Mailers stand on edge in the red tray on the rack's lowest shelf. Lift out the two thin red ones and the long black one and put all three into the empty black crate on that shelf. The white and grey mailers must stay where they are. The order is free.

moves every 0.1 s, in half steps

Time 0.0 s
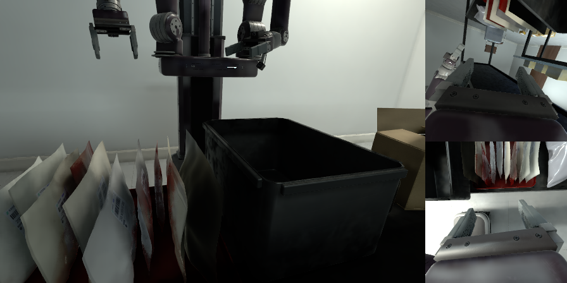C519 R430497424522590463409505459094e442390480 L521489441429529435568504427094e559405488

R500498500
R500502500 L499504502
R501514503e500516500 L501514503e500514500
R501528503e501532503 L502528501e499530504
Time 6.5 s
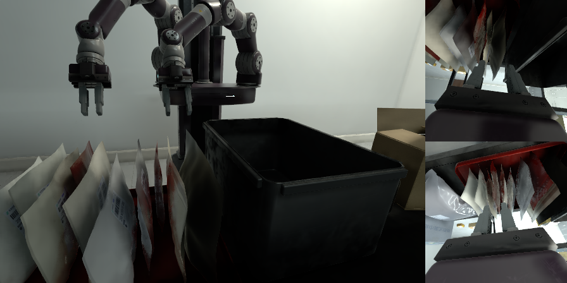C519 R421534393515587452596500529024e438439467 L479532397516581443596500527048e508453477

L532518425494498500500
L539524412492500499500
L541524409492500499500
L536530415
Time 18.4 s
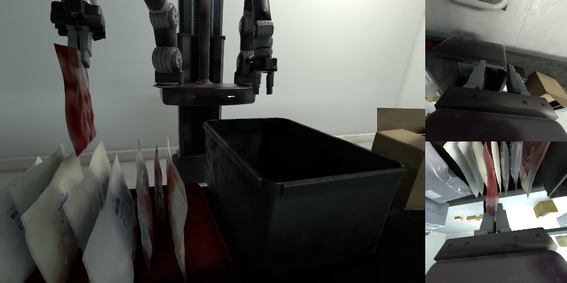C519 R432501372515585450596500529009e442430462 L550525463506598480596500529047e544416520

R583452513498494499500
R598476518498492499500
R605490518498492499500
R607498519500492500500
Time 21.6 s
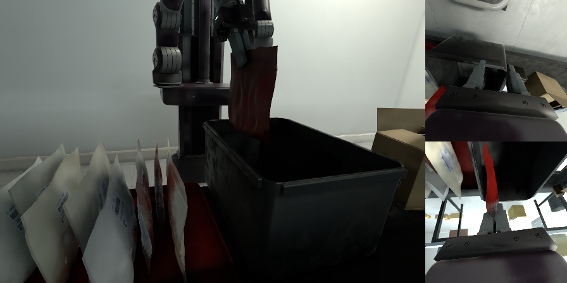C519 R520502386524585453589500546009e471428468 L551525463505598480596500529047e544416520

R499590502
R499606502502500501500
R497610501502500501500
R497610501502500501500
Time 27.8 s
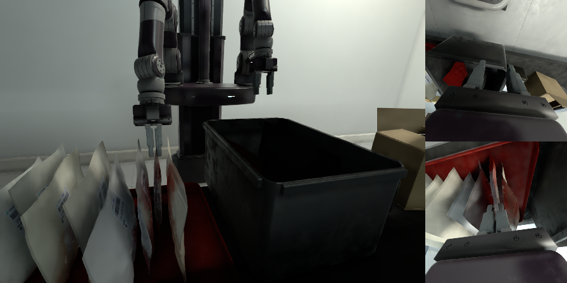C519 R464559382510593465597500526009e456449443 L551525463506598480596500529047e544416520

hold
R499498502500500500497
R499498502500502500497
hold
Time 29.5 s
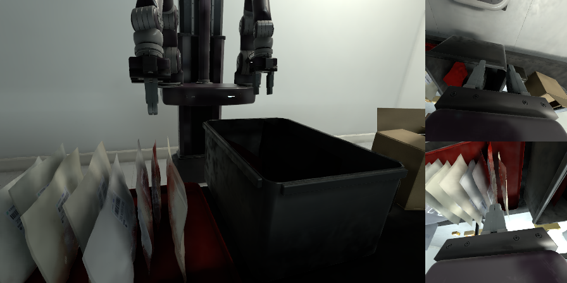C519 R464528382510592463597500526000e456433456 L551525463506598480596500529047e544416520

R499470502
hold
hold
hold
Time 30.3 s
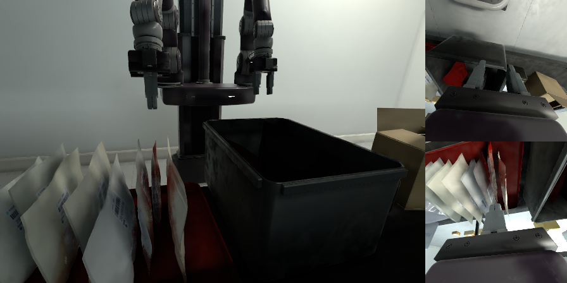C519 R464527382510593464597500526000e455432458 L551525463506598480596500529047e544416520

hold
R499502513500500500525
R500510526
R501520548500502500500
R499528566502502501500
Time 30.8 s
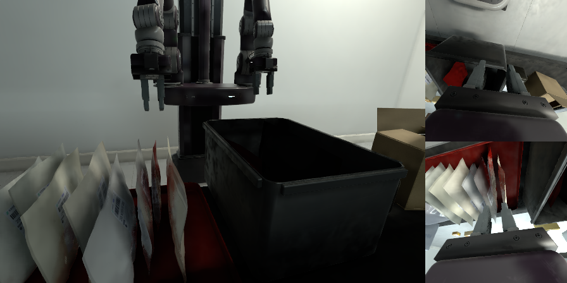C519 R464529387510593464597500526025e455431461 L551525463506598480596500529047e544416520

R499532577
R500532575502502501500
R499524558
R499516536
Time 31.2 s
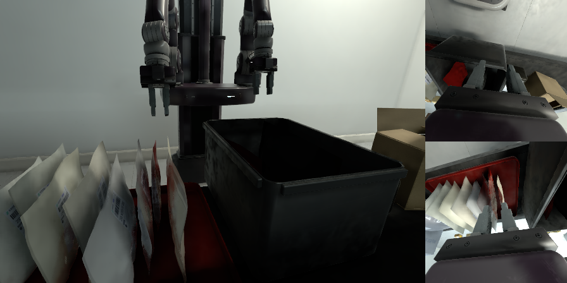C519 R464536402509593464597500524025e455429467 L551525463506598480596500529047e544416520

R500508517
hold
hold
hold
hold
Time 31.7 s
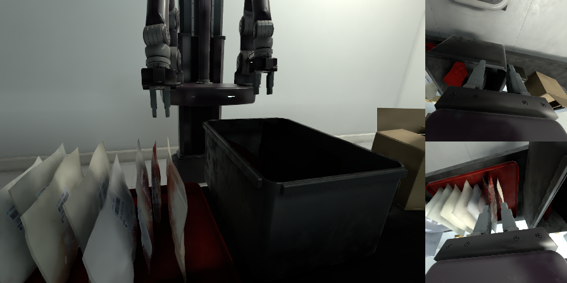C519 R464537404509593465597500524025e455430468 L551525463506598480596500529047e544416520

R486528497502500501497
R473558492
R470572488500502500500
R475570488
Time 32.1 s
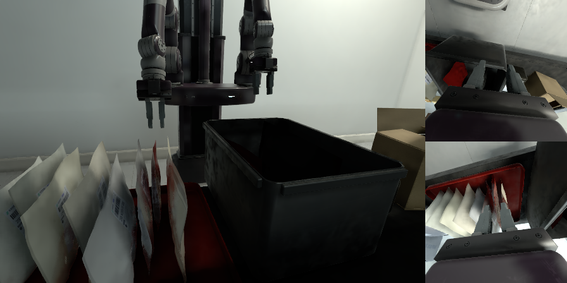C519 R461545403509594466597500524022e454437463 L551525463505598480596500529047e544416520

R486560486
R498550484
R504534480
R508518475498500499492
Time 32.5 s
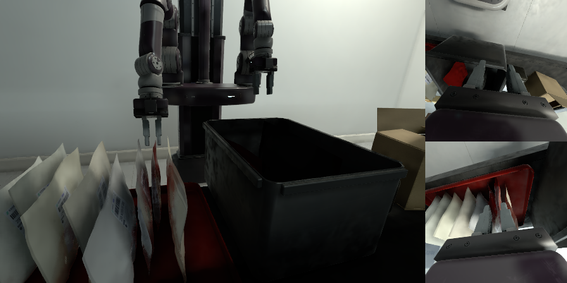C519 R459558399508594466597500523022e454446457 L551525463506598480596500529047e544416520

R511506468
R511500461
R512498453
R512498447
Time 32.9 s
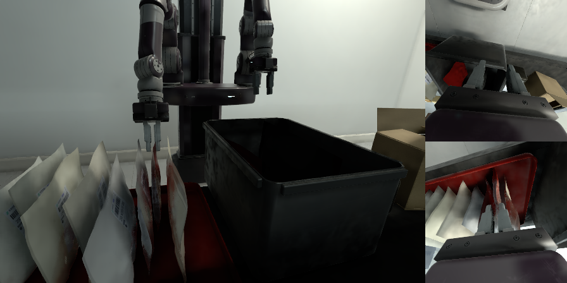C519 R461559390509593465597500524014e455448450 L551525463506598480596500529047e544416520

R511498455
R507498471
R505496487
hold
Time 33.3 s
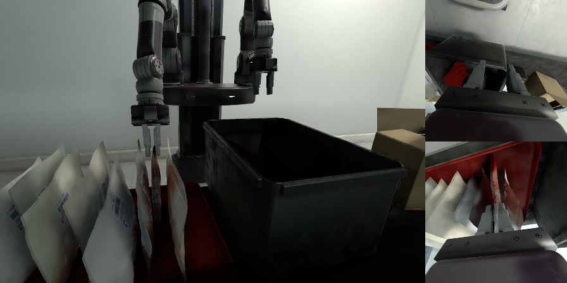C519 R463559383509593465597500523014e456449444 L551525463506598480596500529047e544416520

hold
R499498502500500500494
hold
R499500502500500500496
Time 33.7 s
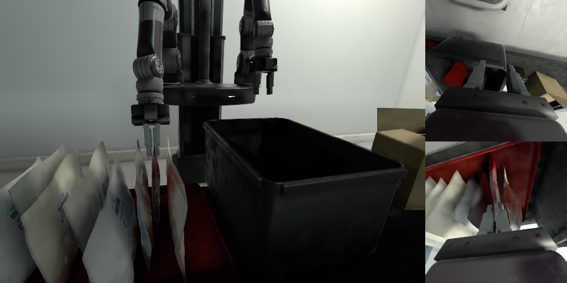C519 R463559383509593465597500524010e456449444 L551525463506598480596500529047e544416520

R500500500
R500500500499500502497
R500500500499500502497
R500500500500500500497
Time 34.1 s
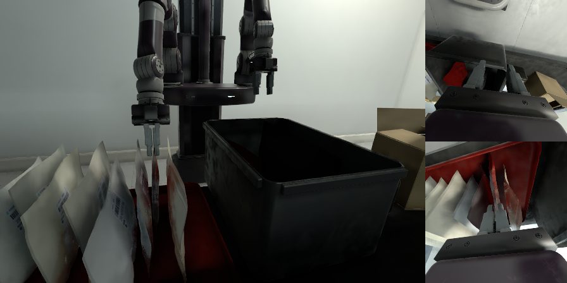C519 R463559383508593465597500524008e456449444 L551525463506598480596500529047e544416520

R500500500500500500497
R499500502500500500497
R499500502500500500497
hold
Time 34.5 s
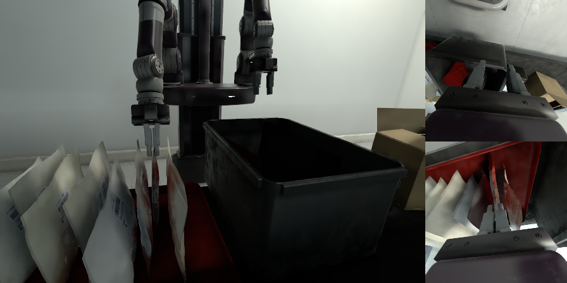C519 R463559383509593465597500524008e456449444 L551525463506598480596500529047e544416520

R499498502
R499486502
R500468500
R500438500
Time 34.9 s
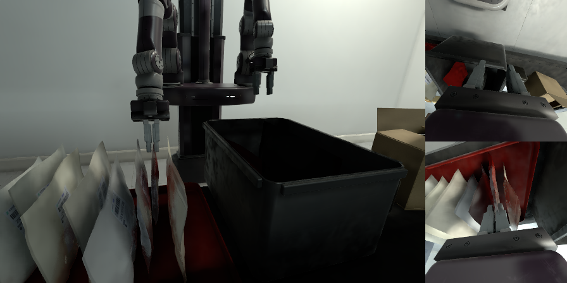C519 R463555383509594466597500524008e456447445 L551525463506598480596500529047e544416520

R500414500498500499500
R500396500
R500388500496500500500
R502386501
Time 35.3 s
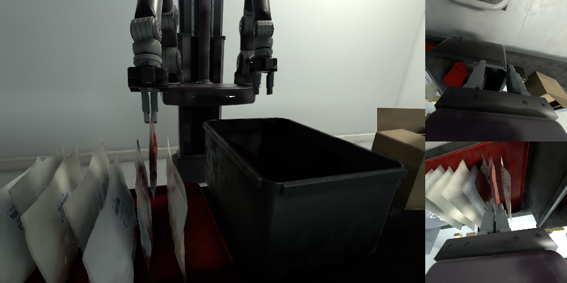C519 R463533383509593464597500524008e455435454 L551525463506598480596500529047e544416520

R502384501
R500384500498500499500
R502386501496500499500
R518392509496498499500
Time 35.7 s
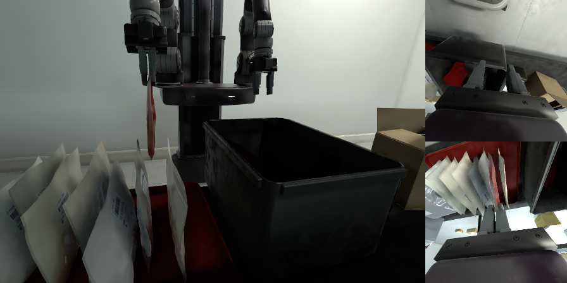C519 R463510384509592463597500524008e455426466 L551525463506598480596500529047e544416520

R538404519498496499500
R564436534498492499500
R587468547498488499500
R599488554498488499500
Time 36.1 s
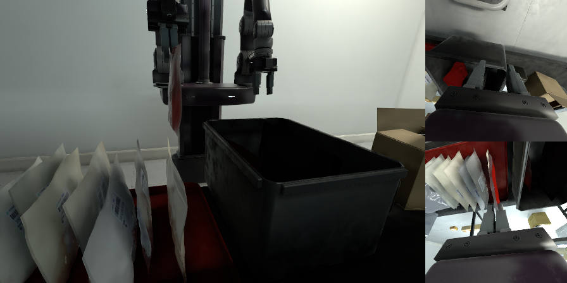C519 R477499391511592463596501530008e457422475 L551525463506598480596500529047e544416520

R601496555501488498500
R600500557501488498500
R600500557501488498500
R602498558499486497500e516490513 Le500502500
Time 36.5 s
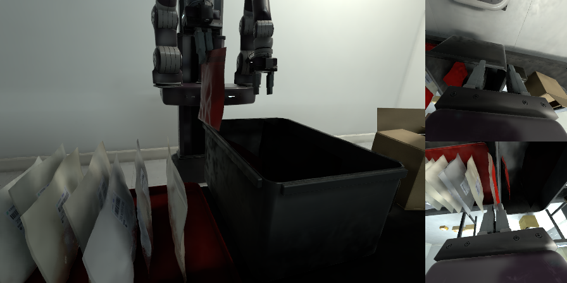C519 R498499403514592464593501537008e460421481 L551525463506598480596500529047e544416520

R600498557501486498500
R593498554501488498500
R584498548501490498500
R563498536501492498500
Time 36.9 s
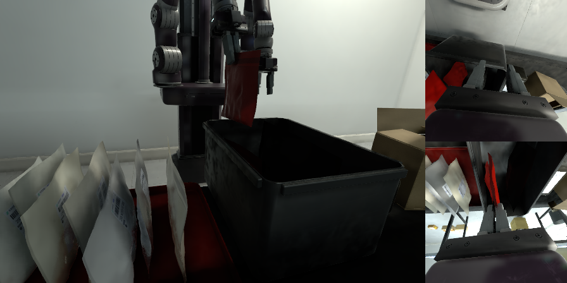C519 R517499413516592465590501544008e464420482 L551525463506598480596500529047e544416520

R540500524501494498500
R519500512
hold
hold
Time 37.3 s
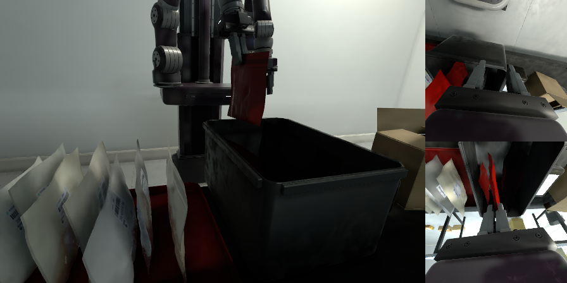C519 R520500415518592465589500546008e466421482 L551525463505598480596500529047e544416520

hold
R500514500
R500536500
R499566502
R499590502502500501500
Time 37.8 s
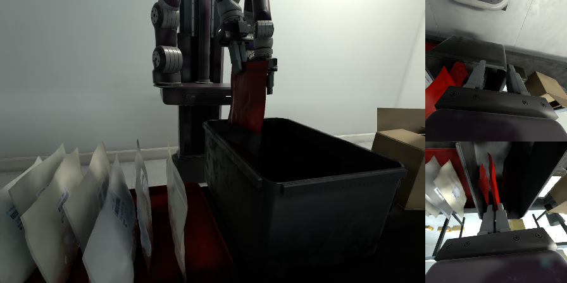C519 R521505415518592465589500546008e468422479 L551525463505598480596500529047e544416520

R499606502
R497610501502500501500
R497610501502498501500
R499610502502500501500
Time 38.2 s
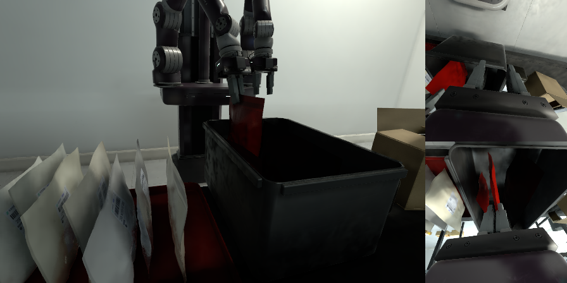C519 R520528415517593467589500546008e476429471 L551525463505598480596500529047e544416520

R499606502502500501500
R499598504502500501500
R499580504
R499558502
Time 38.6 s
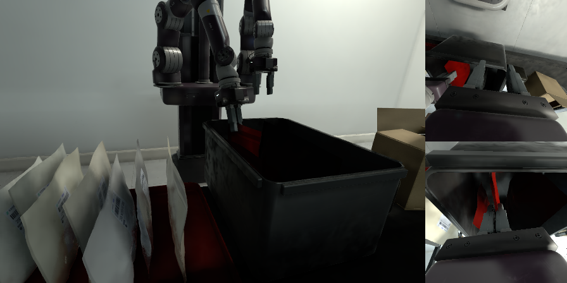C519 R520552415517593468589500546008e483441463 L551525463505598480596500529047e544416520

R499542502500500500500
R497530501
R497516501
hold
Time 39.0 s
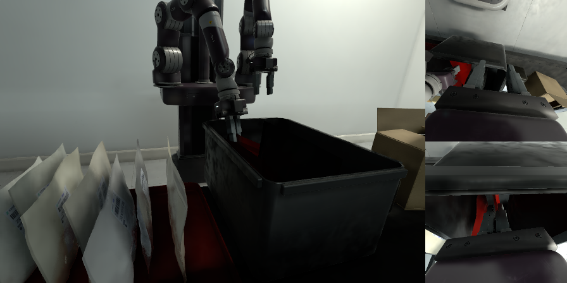C519 R520559415517593468589500546008e484447462 L551525463505598480596500529047e544416520

hold
R500500500500500500513
hold
hold
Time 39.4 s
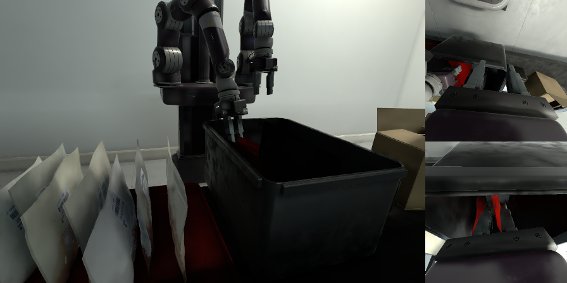C519 R520559416517593468589500546021e485448462 L551525463505598480596500529047e544416520

hold
R500494500
R500482500
R499466504
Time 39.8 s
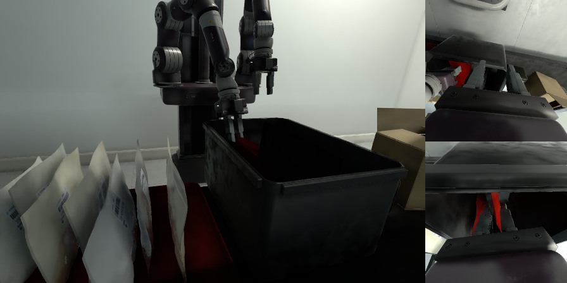C519 R520558415517593468589500546021e484446462 L551525463505598480596500529047e544416520

R492440516
R484420530
R474420550
R465430568
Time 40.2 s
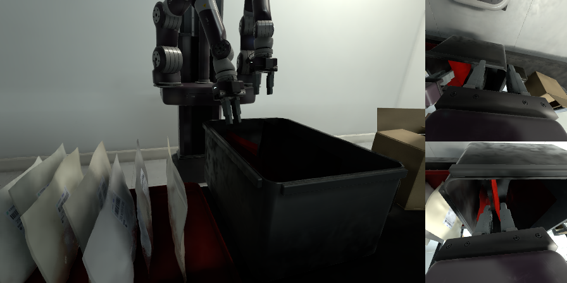C519 R517543421517593468589500546021e478434470 L551525463505598480596501529047e544416520

R459440581e444446570 Le500502500
R455448586e446448567 Le499502502
R455456586e445454562 Le499504502
R459462583e445460558 Le499504502
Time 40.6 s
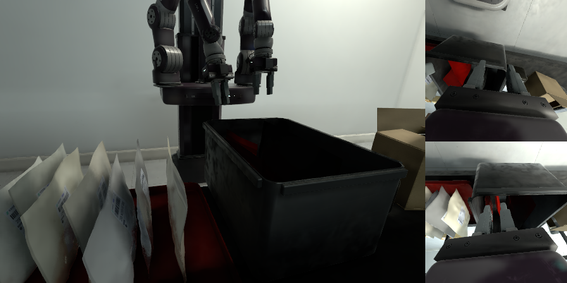C519 R508531439517593467589500546021e465423485 L551525463505598480596501529047e544417520

R468472565e455472542 Le499504502
R479482543
R489492522
hold
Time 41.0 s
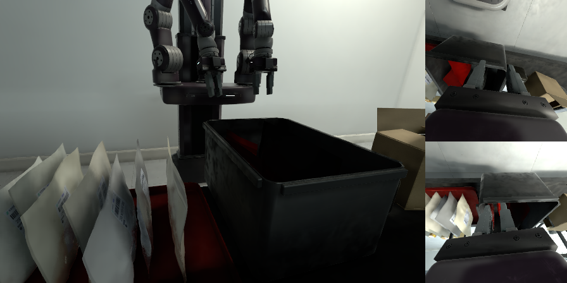C519 R503527448517593468589500546021e457420492 L551525463505598480596500529047e544417520

hold
hold
hold
hold
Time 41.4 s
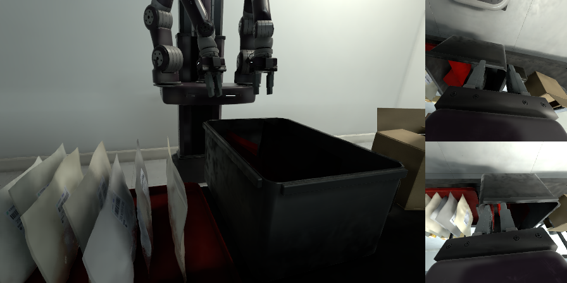C519 R503527448517593468589500546021e458420492 L551525463505598480596500529047e544417520

hold
hold
hold
hold
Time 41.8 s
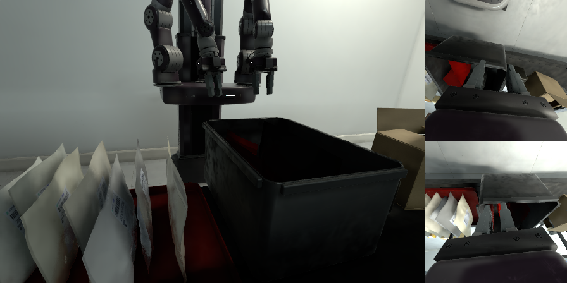C519 R503527448517593468589500546021e458420492 L551525463505598480596500529047e544417520

hold
hold
hold
hold
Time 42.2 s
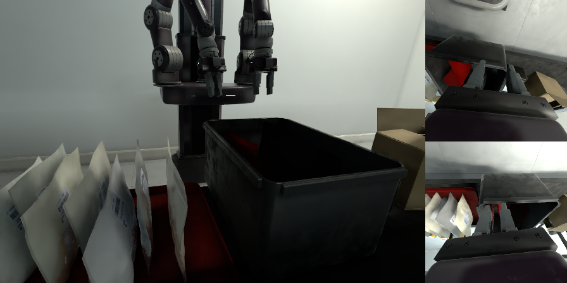C519 R503527448517593468589500546021e458420492 L551525463505598480596500529047e544417520

done
